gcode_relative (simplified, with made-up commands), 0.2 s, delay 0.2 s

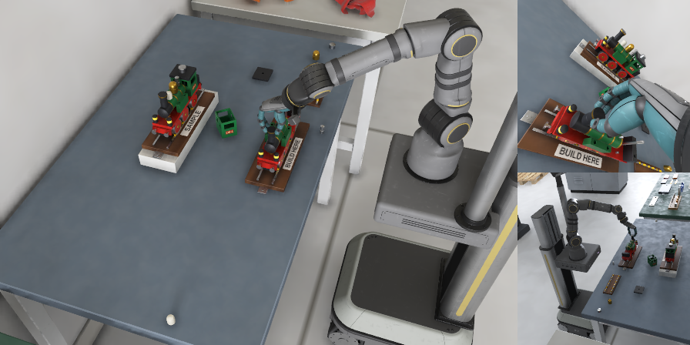R 471 154 155, 0 0 -100, 97 -25 0, 16, tips 12 25 104, 21 53 105, 5 55 105. Base. Camera 184 1091 1061, 22 -64 -74, -95 -32 -1

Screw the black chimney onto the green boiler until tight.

G91 G1 X0.0 Y0.0 Z0.0 A-0.1 B0.1 C12.2 S21.0
M100 (thumb) 0.1 -1.7 0.2
M100 (index) 0.1 2.3 0.2
M100 (middle) 0.0 1.9 0.2
